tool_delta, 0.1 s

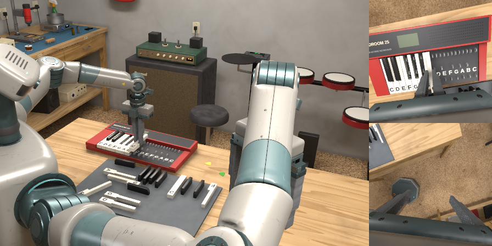R 162 504 673, 0 100 0, 63 0 -78, 128. L -178 845 1563, 0 100 0, 91 0 -42, 11. Base. Camera 1776, 1 44 90, 100 -2 0

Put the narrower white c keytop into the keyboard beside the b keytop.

R500500500 L500501503500500500489 B500500500
